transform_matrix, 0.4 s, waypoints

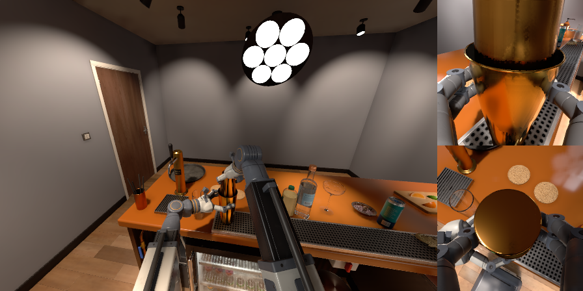R 626 62 242, 54 30 -79, 49 -87 0, 59, tips 0 -40 145, 12 35 146, -12 37 146. L 628 70 136, 59 -79 -13, -80 -60 0, 78, tips 0 51 145, 12 -46 146, -12 -44 146. Camera 53 16 623, 93 15 -34, 16 -99 0
right matrix: 0.686 0.487 0.541 0.626 0.383 -0.873 0.300 0.062 0.619 0.001 -0.786 0.242; gripper: 0.059; thumb: 0.000 -0.040 0.145; index: 0.012 0.035 0.146; middle: -0.012 0.037 0.146
left matrix: 0.077 -0.801 0.593 0.628 -0.111 -0.598 -0.793 0.070 0.991 -0.005 -0.135 0.136; gripper: 0.078; thumb: 0.000 0.051 0.145; index: 0.012 -0.046 0.146; middle: -0.012 -0.044 0.146

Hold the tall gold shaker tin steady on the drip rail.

right matrix: 0.690 0.472 0.548 0.627 0.375 -0.881 0.287 0.062 0.619 0.007 -0.786 0.235; gripper: 0.044; thumb: 0.000 -0.013 0.138; index: 0.012 0.013 0.141; middle: -0.012 0.016 0.142
left matrix: 0.077 -0.799 0.596 0.628 -0.110 -0.601 -0.792 0.071 0.991 -0.005 -0.135 0.136; gripper: 0.063; thumb: 0.000 0.020 0.141; index: 0.012 -0.021 0.143; middle: -0.012 -0.020 0.143
